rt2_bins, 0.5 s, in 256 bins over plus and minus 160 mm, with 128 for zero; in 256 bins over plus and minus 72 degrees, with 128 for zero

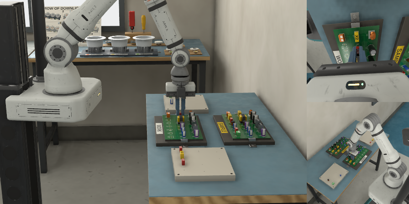R 516 27 50, 0 0 -100, 99 16 0, 8. Base. Camera 671 -1866 680, -13 95 -29, 99 13 -1

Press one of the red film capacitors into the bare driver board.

0 128 128 124 128 128 128 254 128 128 128
